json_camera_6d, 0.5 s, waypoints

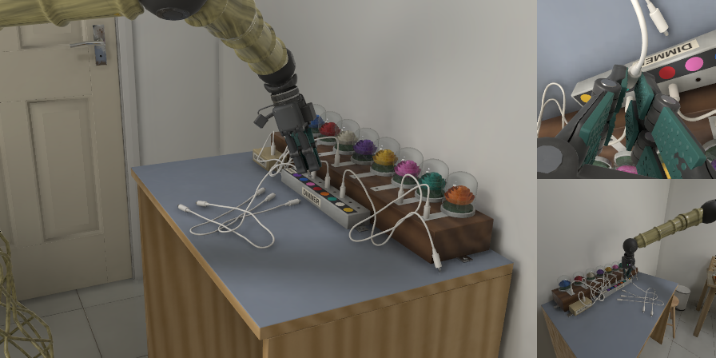R 89 -35 1447, 32 92 24, 31 -34 89, 11. Base. Camera 591, 1 -94 -35
{"arm": {"position": [0.089, -0.035, 1.447], "rotation": [-0.896, 0.213, 0.389, 0.307, -0.336, 0.891], "gripper": 0.011}, "base": [0.000, 0.000, 0.000]}

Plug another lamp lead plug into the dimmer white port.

{"arm": {"position": [0.107, -0.047, 1.409], "rotation": [-0.484, -0.192, 0.854, 0.873, -0.165, 0.458], "gripper": 0.000}, "base": [0.000, 0.000, 0.000]}
